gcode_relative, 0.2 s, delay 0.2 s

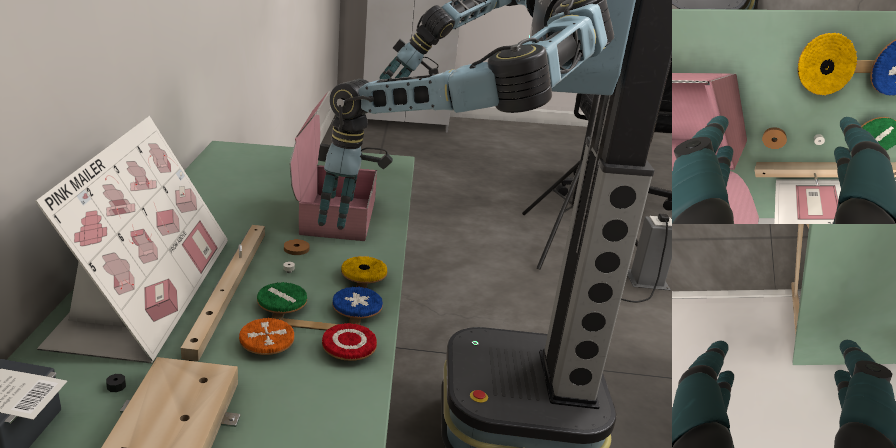R 462 -316 949, 58 0 -82, 0 100 0, 112, tips 19 -66 131, 19 66 131, -19 66 131, -19 -66 131. L 505 371 874, 10 0 -99, 0 100 0, 112, tips 18 66 131, 19 -66 131, -19 -66 131, -19 66 131. Base. Camera 354 1590 1432, 11 -89 -44, -99 -14 3

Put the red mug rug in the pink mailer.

T1 G91 G1 X0.0 Y0.4 Z0.1
T2 G91 G1 X0.0 Y0.3 Z-0.1
M100 (base) 8.3 50.9 0.1
